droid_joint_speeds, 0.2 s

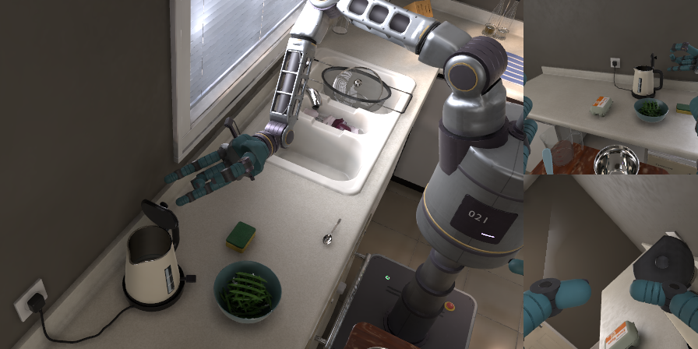R joints 107 65 44 111 -83 -60 118, 548 -714 348, 98 -17 13, -4 -73 -69, 44, tips 0 -38 208, 37 160 210, 0 35 211, -37 157 213. L joints 29 38 0 122 76 71 -80, 609 95 478, 36 -93 -7, -93 -36 -5, 202, tips 0 120 232, 37 -117 234, 0 -117 234, -37 -117 234. Torso joints 408. Camera 1374 -238 1342, -66 -26 -70, -45 89 10

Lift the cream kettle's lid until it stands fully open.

[0.15, -0.06, 0.06, 0.25, 0.01, 0.00, -0.13, 0.78, 0.000, 0.000, 0.000, 0.000, 0.012, -0.016, 0.000, 0.000, 0.000, 0.000, 0.005, -0.004, 0.01, 0.04, 0.00, -0.01, 0.00, 0.00, -0.03, 0.00, 0.000, 0.000, 0.000, 0.000, 0.000, 0.000, 0.000, 0.000, 0.000, 0.000, 0.000, 0.000, 0.018]
